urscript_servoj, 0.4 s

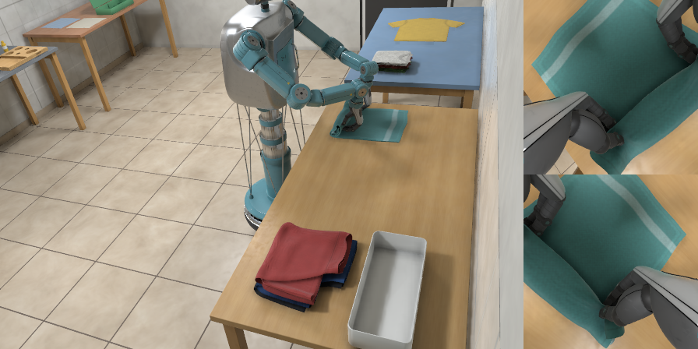R joints 51 10 -58 64 49 -96 42, 422 -83 833, -74 -1 -68, 68 0 -74, 1, tips 15 37 125, 17 53 124, 5 52 124. L joints 49 13 -55 67 48 -96 41, 421 102 831, -73 0 -68, -68 0 73, 1, tips 17 -33 125, 22 -50 125, 3 -49 125. Torso joints 373. Base. Camera 933 -1927 1971, -39 71 -58, 91 39 -13
servoj([0.8865, 0.1765, -1.0060, 1.1207, 0.8611, -1.6677, 0.7323]) # right
rq_move(253) # right
set_thumb([0.015, 0.037, 0.125]) # right
set_index([0.017, 0.053, 0.124]) # right
set_middle([0.005, 0.052, 0.124]) # right
servoj([0.8514, 0.2231, -0.9630, 1.1685, 0.8428, -1.6756, 0.7144]) # left
rq_move(253) # left
set_thumb([0.017, -0.033, 0.125]) # left
set_index([0.022, -0.050, 0.125]) # left
set_middle([0.003, -0.049, 0.125]) # left
set_torso([0.373])
set_base([0.000, 0.000, 0.0000])

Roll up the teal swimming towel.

servoj([0.8594, 0.2164, -1.0123, 1.2245, 0.8185, -1.6396, 0.7772]) # right
rq_move(255) # right
set_thumb([0.017, 0.055, 0.116]) # right
set_index([0.020, 0.047, 0.120]) # right
set_middle([0.005, 0.053, 0.123]) # right
servoj([0.8239, 0.2593, -0.9705, 1.2713, 0.7976, -1.6510, 0.7619]) # left
rq_move(255) # left
set_thumb([0.017, -0.055, 0.116]) # left
set_index([0.020, -0.042, 0.120]) # left
set_middle([0.004, -0.049, 0.122]) # left
set_base([0.000, 0.000, -0.0001])
